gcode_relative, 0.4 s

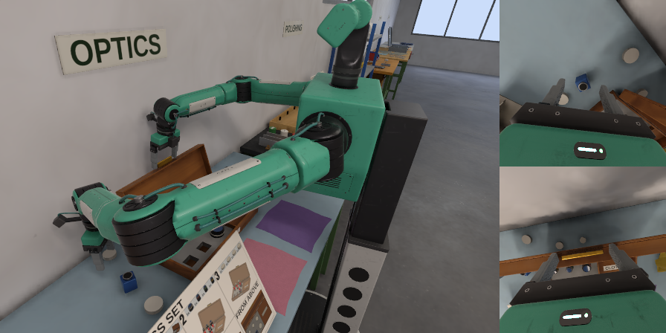R 657 14 271, 15 -2 -99, -16 -99 0, 101. L 617 407 146, 0 -1 -100, 35 -94 1, 69. Base. Camera 46 898 829, 25 -84 -48, -95 -32 6

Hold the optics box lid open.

T1 G91 G1 X-0.4 Y0.4 Z-0.1 A-0.1 B0.1 C0.0 S69.7
